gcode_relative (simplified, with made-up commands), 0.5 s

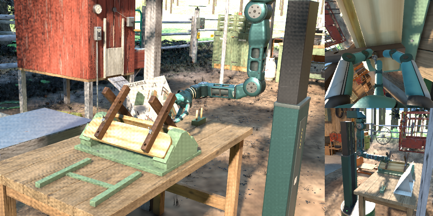R 375 205 142, 2 71 -70, -65 -53 -55, 26, tips 0 -26 154, 18 10 153, -16 9 152. Base. Camera -481 1747 641, 50 -83 -25, -85 -52 4

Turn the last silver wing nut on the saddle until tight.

G91 G1 X-1.9 Y0.5 Z-0.2 A-0.1 B5.4 C-5.2 S23.2
M100 (thumb) 0.0 4.1 -2.7
M100 (middle) -1.6 0.8 -0.1
